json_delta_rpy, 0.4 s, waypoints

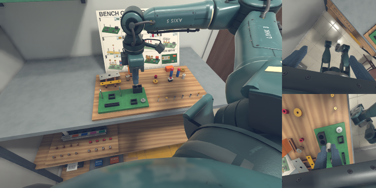R 406 -290 118, 0 0 -100, -86 50 0, 13. L 376 179 340, 0 0 -100, 0 -100 0, 110. Base. Head -40 46. Camera 91 -52 441, 53 -45 -72, -65 -76 0

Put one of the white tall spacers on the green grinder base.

{"right": {"position": {"x": 73.1, "y": 120.2, "z": -2.3}, "rotation": {"roll": 0.3, "pitch": 0.1, "yaw": 0.0}, "grip": 0.08}, "left": {"rotation": {"roll": -0.1, "pitch": 0.0, "yaw": 0.0}}, "base": {"forward": -0.1, "left": 0.0, "turn_left": 0.0}}
